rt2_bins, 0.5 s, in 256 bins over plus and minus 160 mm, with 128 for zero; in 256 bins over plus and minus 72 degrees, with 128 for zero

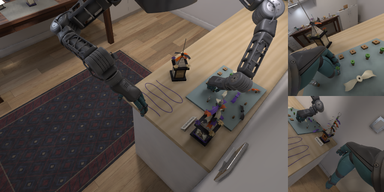R 412 -385 1016, 1 0 -100, 78 63 0, 96, tips 15 -12 123, 21 106 124, 4 106 125, -13 107 122. L 395 120 840, -8 24 -97, 95 32 0, 7, tips 15 -34 124, 24 -57 126, 6 -55 126, -10 -40 64. Base. Camera 815 -533 1612, -55 28 -79, 43 90 1

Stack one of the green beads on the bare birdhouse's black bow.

0 128 128 128 128 128 128 0 128 128 128 128 128 128 128 128 128 128 128 128 125 126 147 128 128 129 255 128 128 128 128 128 128 128 128 128 128 128 128 128 128 128
